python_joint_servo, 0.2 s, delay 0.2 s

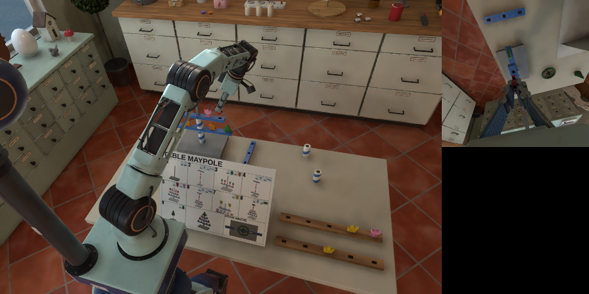R joints 19 50 8 62 18 75 71, 645 -44 254, -1 41 -91, -100 0 1, 7. Torso joints 372. Base. Camera -293 -397 1065, 64 25 -72, 29 -95 -8
arm.servo_j([0.324, 0.881, 0.141, 1.080, 0.308, 1.301, 1.244])
arm.gripper.move(0.007)
torso.move(0.372)
base.move(0.000, 0.000, 0.000)

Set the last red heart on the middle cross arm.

arm.servo_j([0.329, 0.893, 0.143, 1.102, 0.315, 1.266, 1.228])
arm.gripper.move(0.000)
